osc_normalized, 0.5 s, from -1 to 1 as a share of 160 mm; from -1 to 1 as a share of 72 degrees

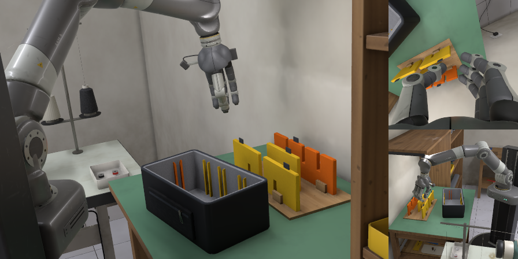R 646 -357 224, 6 -14 -99, 100 2 6, 29, tips 0 -28 176, 30 25 178, 0 25 178, -30 26 178. Base. Camera -679 -479 559, 94 16 -30, 14 -99 -10

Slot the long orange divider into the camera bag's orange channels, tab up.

[-0.233, -0.671, -0.099, 0.063, -0.004, -0.437, 0.61, 0.000, 0.000, 0.000, 0.000, 0.000, 0.000, 0.000, 0.000, 0.000, 0.000, 0.000, 0.000, 0.000, 0.000, 0.000]
